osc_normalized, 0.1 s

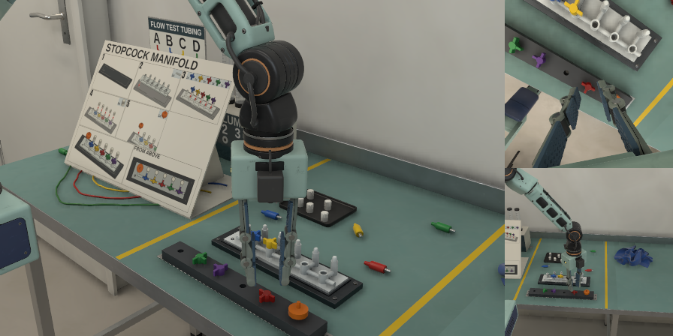R 332 -293 72, 0 0 -100, 70 -71 0, 32. Base. Camera -179 -740 520, 67 62 -40, 68 -73 -1

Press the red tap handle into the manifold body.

[-0.003, 0.002, -0.022, 0.000, 0.000, 0.000, 0.53, 0.000, 0.000, 0.000]
